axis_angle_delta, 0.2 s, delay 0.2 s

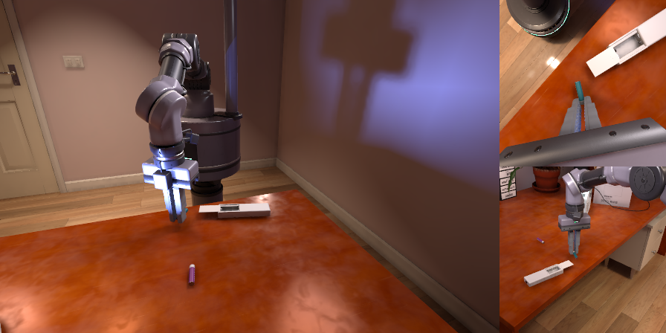R 560 314 781, -7 -3 -100, -19 98 -2, 9. Camera 963 692 1126, -84 -39 -38, -43 90 1

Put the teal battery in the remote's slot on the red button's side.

position: -2.9 2.3 2.5; rotation: -0.19 -0.23 -0.96 24.8; gripper: 0.8
